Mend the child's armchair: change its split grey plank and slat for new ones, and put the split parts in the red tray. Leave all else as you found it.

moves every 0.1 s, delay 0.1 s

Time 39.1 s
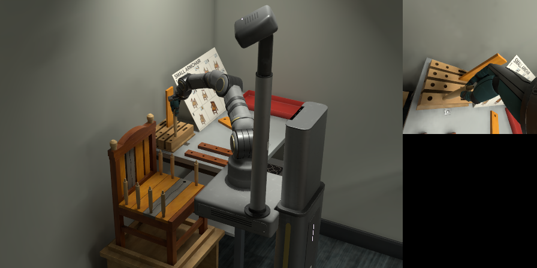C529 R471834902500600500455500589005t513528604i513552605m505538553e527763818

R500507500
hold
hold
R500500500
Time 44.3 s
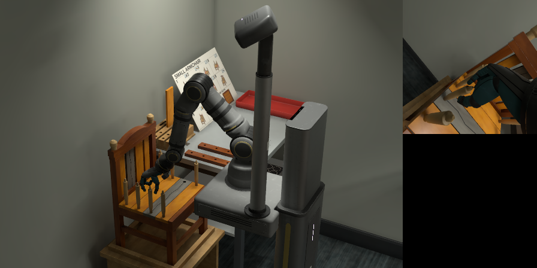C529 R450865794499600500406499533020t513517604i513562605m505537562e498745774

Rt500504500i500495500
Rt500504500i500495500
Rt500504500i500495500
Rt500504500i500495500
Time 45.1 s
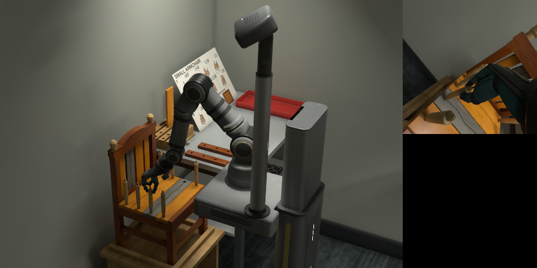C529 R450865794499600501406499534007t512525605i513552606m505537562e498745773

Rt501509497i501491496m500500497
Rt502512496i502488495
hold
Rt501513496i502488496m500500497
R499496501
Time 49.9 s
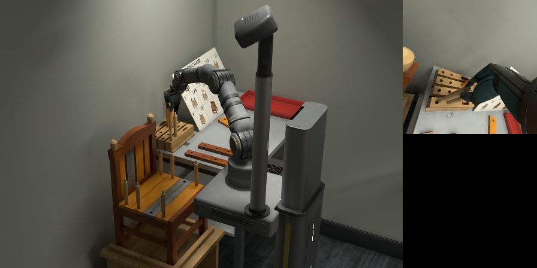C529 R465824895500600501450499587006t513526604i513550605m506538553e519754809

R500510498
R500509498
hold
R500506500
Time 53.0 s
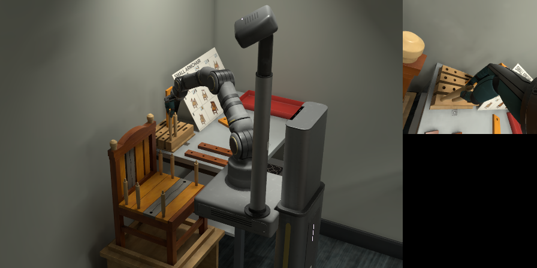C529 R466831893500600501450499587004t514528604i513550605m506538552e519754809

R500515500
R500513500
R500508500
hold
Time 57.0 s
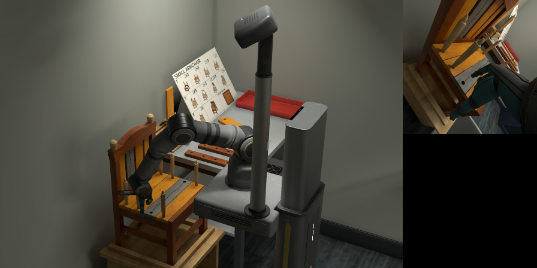C529 R446881782500600500524500597061t513489603i512589604m506536562e484768740

hold
hold
hold
hold
hold
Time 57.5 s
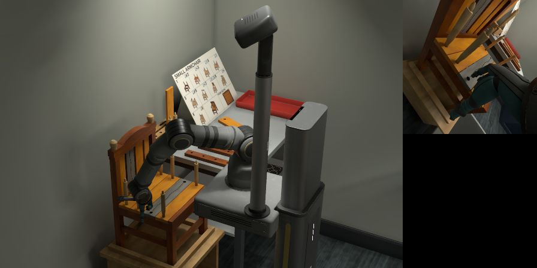C529 R446885781500600500525500597061t513489603i512589604m506536562e482773740

hold
R501499502
hold
hold
R500499501
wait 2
R501506500500499500500
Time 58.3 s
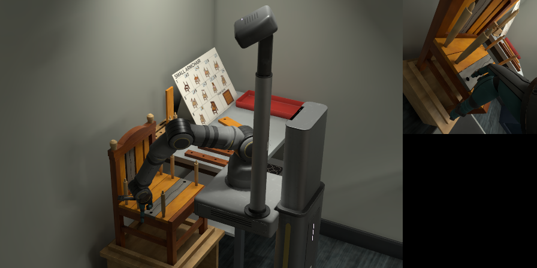C529 R446885782500600500525500597061t513489603i512589604m506536562e482772740

R501513500
R501516500
R501513500
R500509499
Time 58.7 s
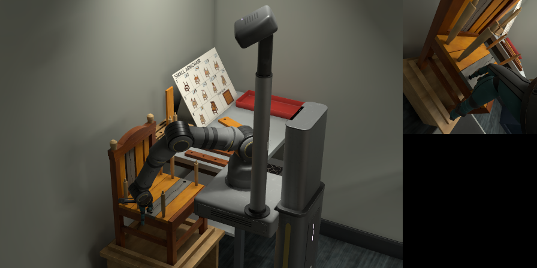C529 R447889781500600500524500597061t513489603i512589604m506536562e482775739

R498506497
R496504493
R494502490
R493500488i501498501
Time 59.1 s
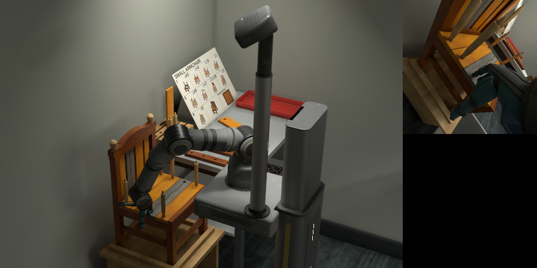C529 R446891780500600500524500597062t513489603i512591603m506536562e481778739

R493500488
R495499492i501496502
R498497497
R501495501i500496502
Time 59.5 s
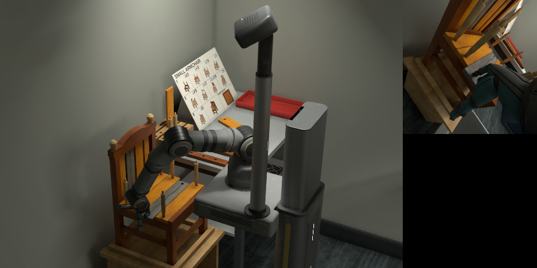C529 R444891776500600500524500597062t513489603i513591603m506536562e481779738

R502493503500499500500
R503490502500496500500e503488501
R504487501500492500500i500501500
R505484499500487500500
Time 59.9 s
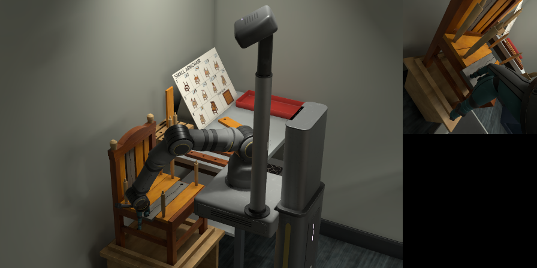C529 R444889777500600500523500597060t513489603i513587604m506536562e482777738

R506483497500484499500
R505488497500488499500i500501500
hold
R500498501500498500500
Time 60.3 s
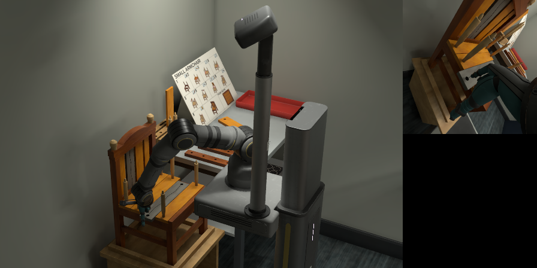C529 R446884776501600500507500600060t513489603i513588604m506536562e485770735

R500499501
hold
hold
R500500501i501500500m499500504
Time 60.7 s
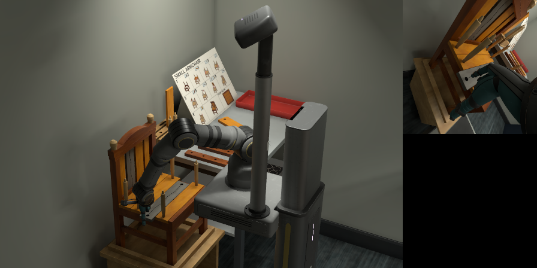C529 R446883775501600500505500600061t513489603i513589604m506536562e486770735

Ri502500500m499502517
Ri504500500m498520535
Ri504500500m498547538
Rm499546526
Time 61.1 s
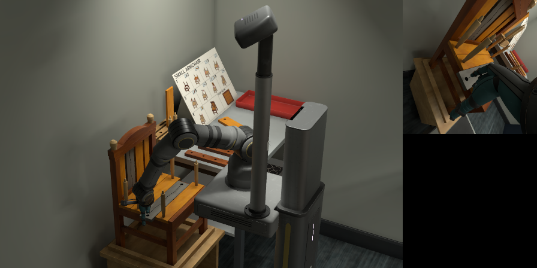C529 R446884776501600500505500600064t513489603i516589604m504543588e485770735

Rm500533509
Rm500517500
hold
R500500501500499500500t500503501i500495502m500499500
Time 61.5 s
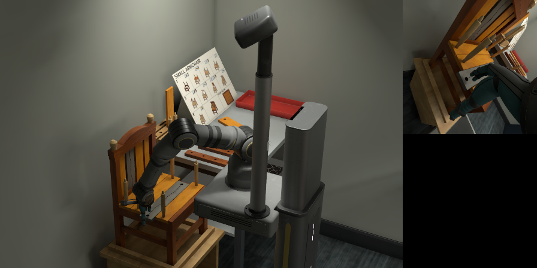C529 R446884776501600500505500600081t513489603i518589604m503586606e485770735

R499500502501494498500t500505501i500495501
R499500504502487496500t500504501
R498500506503478494500t500503501m500501500
R497501508504472492500t500506501i500497501m500499500
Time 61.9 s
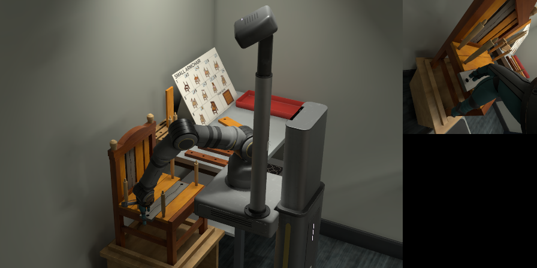C529 R446884776504600502495498600078t513494604i518583605m503584606e486770734

R497501508505469491500t500501500i500500501
R497502508505468491500
R498502508505467491500i500501499
R497502508505467491500t500499500
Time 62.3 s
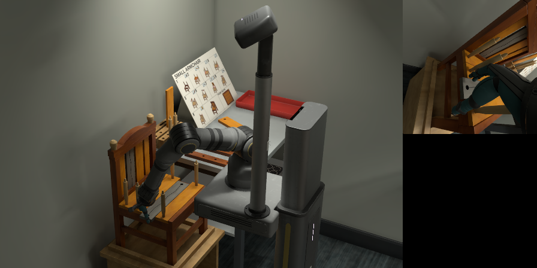C529 R445884779512599511458495591076t513495605i518584606m503584606e487771730

R498501508505467491500i500500499
R498502507505468491500
R498503507504471492500
R499505507504475493500
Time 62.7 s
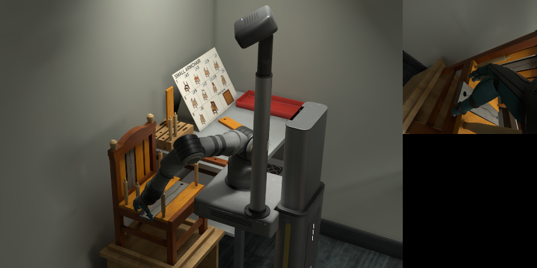C529 R444885782517596523425497566076t513495605i518583605m503583606e491777722

R500509508503482495500
R502514508502489497500
R503518508e509538492
R503519507e506530496
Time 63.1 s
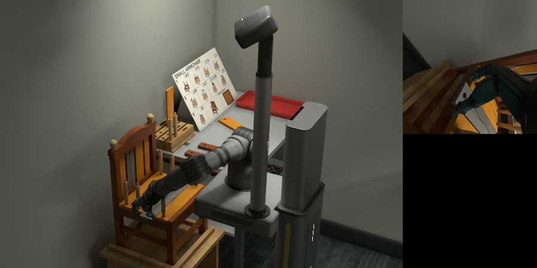C529 R444889785517594530413500549076t513495605i518583605m503583606e496791713

R502513505
hold
R501501502
hold
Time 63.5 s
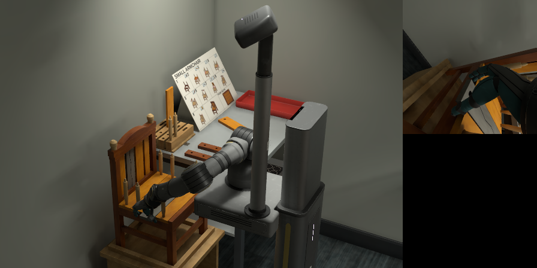C529 R445893786517594530413500549076t513495605i518583605m503583606e498799712

hold
Rt500502500i500496501m500498500
R500500500t500504500i500494501m500496500
Ri500494500
Rt500503500m500496500
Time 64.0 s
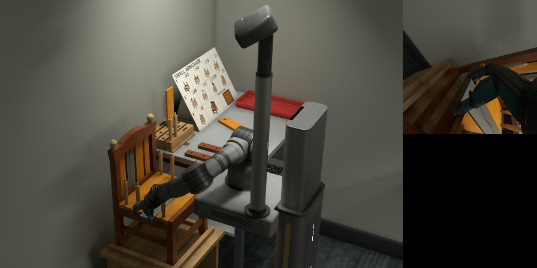C529 R445893786517594530413500549072t513497605i518580606m503582606e498800712

Rt500503500i500497500m500496500
R501499501t500504500i500496500m500496500
Ri500495500m500496500
Rt500503500m500495500
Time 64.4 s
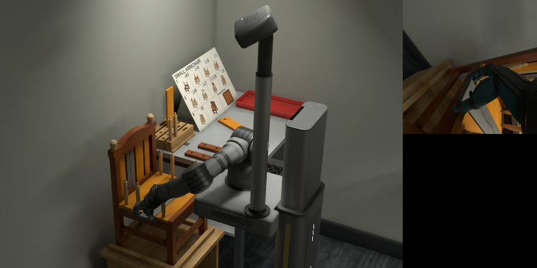C529 R445893786517594530413500549063t513501605i518575606m503577606e498799712

Rt500503500i500496500m500495500
Ri500499500m500495500
Rt500498500i500501500m500495500
Rt500501500i500498500m500499499
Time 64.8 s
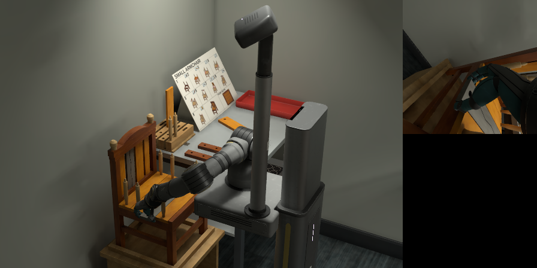C529 R445893786517594530413500549057t513503605i518572605m503572606e498799712

Rt500508500i500495500m500498499
R499500499t500515500i500491500m500498499
R495500492m500497500
R490500483t501514499i500491499m500495499
R485500475
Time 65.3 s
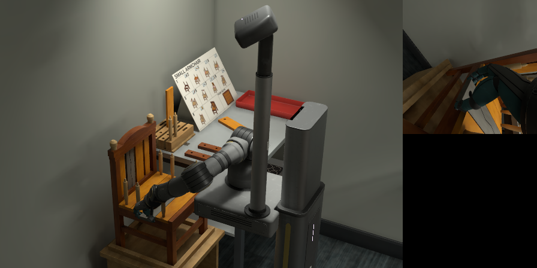C529 R445893784517594530413500549054t512505605i518571606m503572605e498799712

R483500471
R482500469
R482500469
R482499469
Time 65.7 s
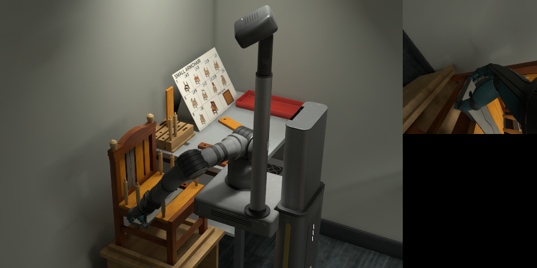C529 R439893774517594530413500549054t512505604i518570605m503571605e493789716

R482499470
R484499472
R486499476
R491500485
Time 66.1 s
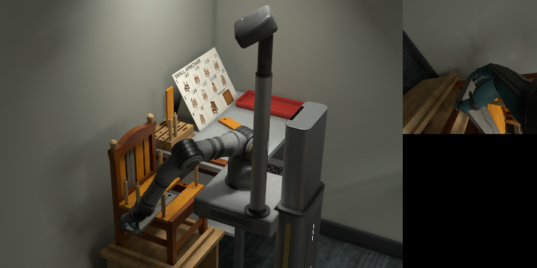C529 R433893763517594530413500549054t513505604i518570605m503571605e489782722

hold
hold
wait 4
R501500500
hold
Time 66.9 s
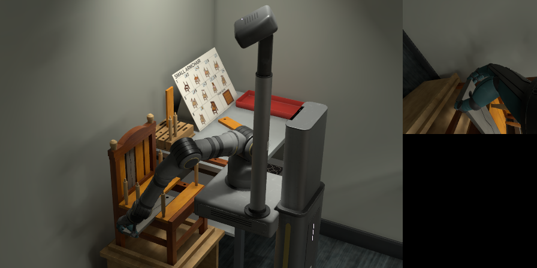C529 R431893760517594530413500549054t513505604i518570605m503571605e488782724

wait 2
Rt501510500i500494500m500497500
R500499501t500503500i500498500m500499500
R500498501t500499500i500501500m500501500
R501498502t500499500i500501500m500501500
R506498511t500498500i500502500m500502500
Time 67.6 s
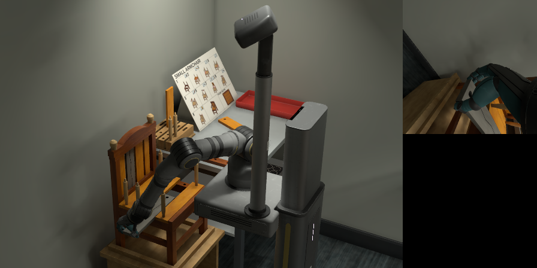C529 R431893760517594530413500549056t513503604i518571605m503572605e488782723

R511500521t500498500i500502500m500503500
R518500533t500495500i500507500m500506500
R522501540t500492500i500511500m500510500
R525501543t500494500
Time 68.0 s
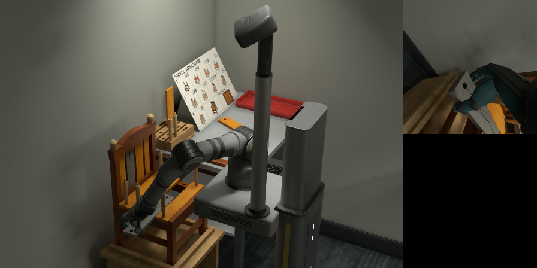C529 R435893768517594530413500549064t513499604i518576605m503576605e490783721

R525501543t500497500
R521500538e522544478
R516499531e518538485
R509499519e511523492
